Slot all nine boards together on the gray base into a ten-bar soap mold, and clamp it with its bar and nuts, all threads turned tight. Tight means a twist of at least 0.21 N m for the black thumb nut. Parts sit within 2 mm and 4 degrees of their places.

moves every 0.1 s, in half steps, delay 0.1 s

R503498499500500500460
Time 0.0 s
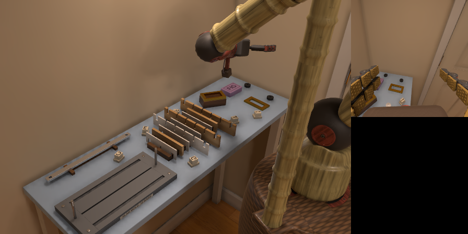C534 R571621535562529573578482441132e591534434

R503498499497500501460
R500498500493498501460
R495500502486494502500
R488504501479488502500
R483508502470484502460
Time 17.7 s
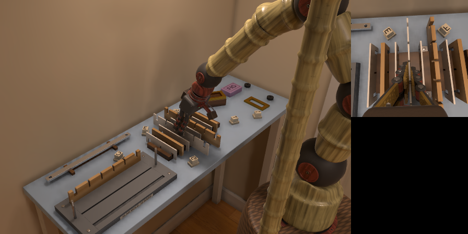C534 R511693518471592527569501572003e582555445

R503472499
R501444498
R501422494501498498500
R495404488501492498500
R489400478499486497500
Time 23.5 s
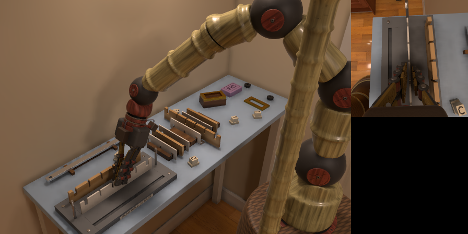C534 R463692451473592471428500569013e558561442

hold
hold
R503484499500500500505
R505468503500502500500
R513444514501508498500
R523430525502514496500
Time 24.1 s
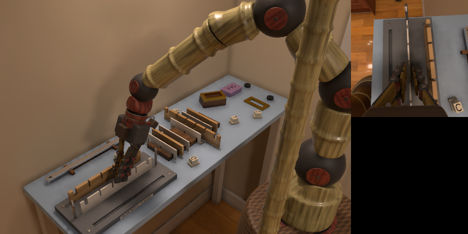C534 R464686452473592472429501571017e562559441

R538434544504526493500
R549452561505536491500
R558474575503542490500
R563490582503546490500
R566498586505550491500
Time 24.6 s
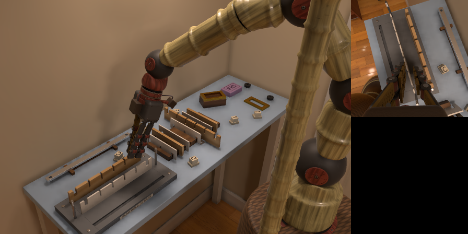C534 R477676469472594483456503590018e575553440

R568498587505552494500
R568498587505552494500
R568498587505552496500
R568498587505552498500
R568498587506552501500
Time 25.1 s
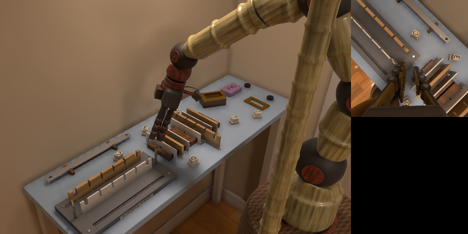C534 R494676492471596499501501600018e584551439

R568498587506552501500
R568498587505552503500
R568500587504550505500
R568500587506550505500
R565510583505548507500
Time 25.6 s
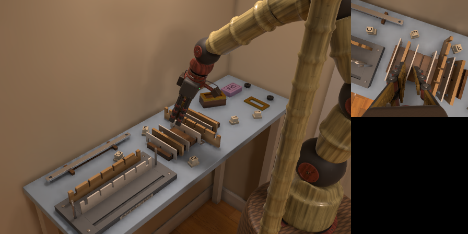C534 R511676514471594516545499589018e588551439

R558524575504544509500
R548542560504536506500
R536554543504526505500
R523558525503516504500
R512550511502508501500
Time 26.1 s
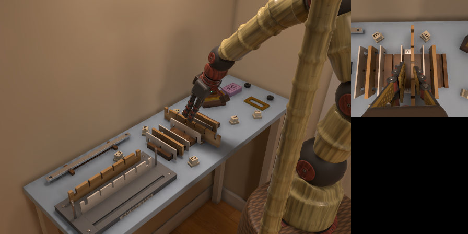C534 R522687529471592526568501573018e586554446

R505534503
R504522497
hold
hold
R503498499
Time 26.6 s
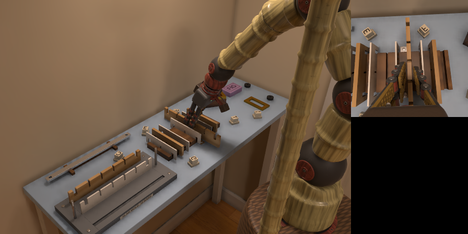C534 R522693529472592527569500572018e584555449

hold
hold
hold
R503496499500500500482
hold
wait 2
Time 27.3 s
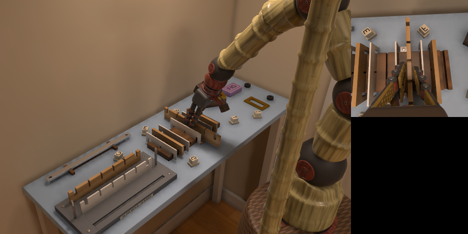C534 R522693529472592527569500572018e584555449

hold
hold
hold
hold
R503490499
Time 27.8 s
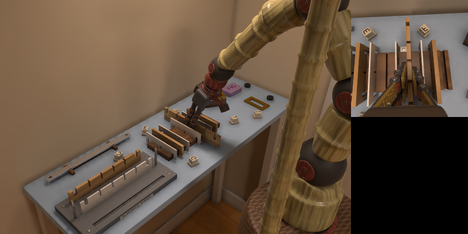C534 R522693529472592527569500572010e584555449

R503480499
R503456499
R502430496
R497412485500494500500
R488410471499486497500
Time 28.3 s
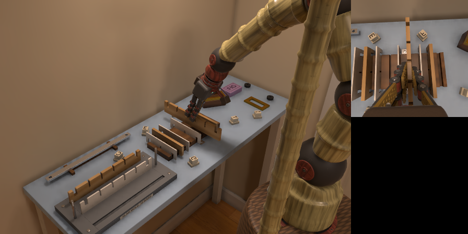C534 R522680528471592527568500573010e589552442

R475424451496474494500
R463446432496464491500
R454470415496456491500
R449486406495452493500
R448494399494448495500
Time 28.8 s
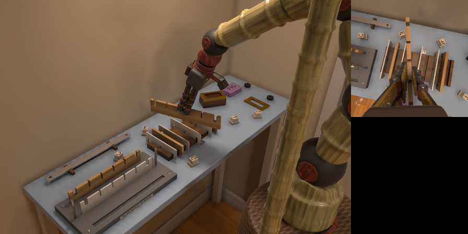C534 R511669510472595515541498591010e593549434

R448496399495446497500
R448498399494446499500
R448498399493448501500
R447498398495448502500
R447498398494446504500
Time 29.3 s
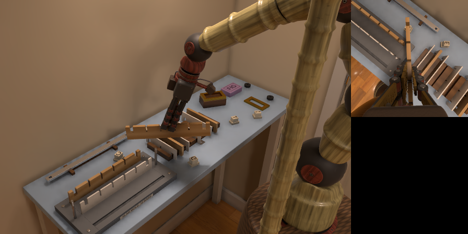C534 R497668484471596498495501600010e591549433

R449498397493446505500
R448498399494448508500
R448498399495448511500
R448500399495448511500
R450508405494450512500
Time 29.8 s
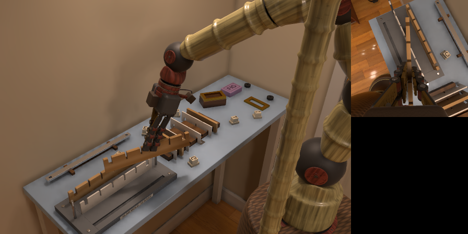C534 R483669458471594480450502587010e585550433

R455524412494456512500
R464540430495466511500
R477552452497476510500
R489554474496486507500
R497552489498494504500
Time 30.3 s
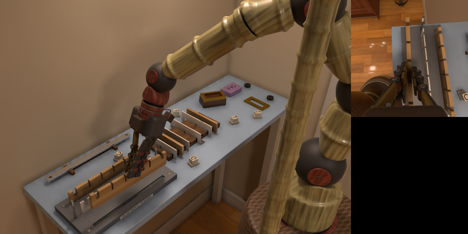C534 R474680442471590469428500569010e575554436

R501540498
R504528497
R504514497
hold
hold
